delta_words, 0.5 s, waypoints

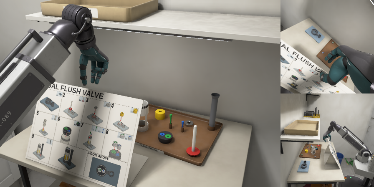R -179 370 852, -12 96 -27, 40 29 87, 44, tips 15 18 122, 24 77 123, 6 77 123, -9 31 78, -18 32 71. Base. Camera 661, -1 44 90, 100 1 0

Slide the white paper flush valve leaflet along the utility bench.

R left 9 down 33 near 18 open 1t501499500i500500500m500500500r500500499l500501500 B500500500
